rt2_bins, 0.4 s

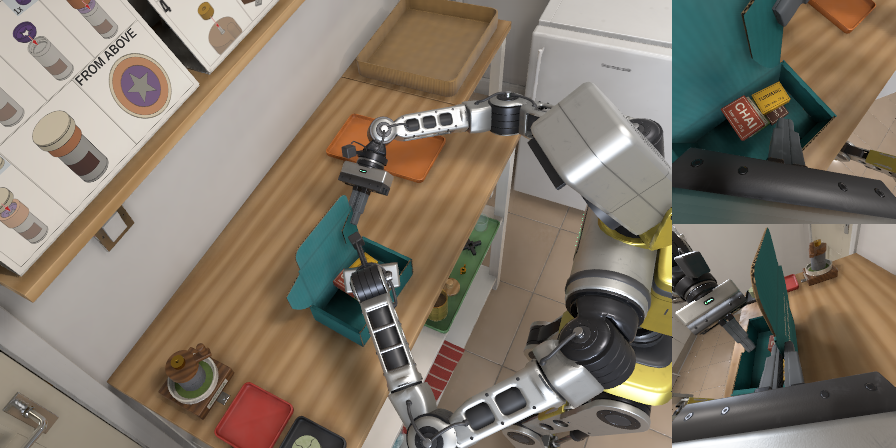R 578 1 157, 6 88 -47, 99 -11 -9, 4. L 498 88 99, 27 -55 -79, -90 -44 0, 0. Base. Camera 134 677 1203, 36 -49 -79, -90 -40 -16

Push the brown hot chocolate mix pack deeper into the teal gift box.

0 128 128 128 128 128 128 254 137 104 93 141 135 106 255 128 128 128
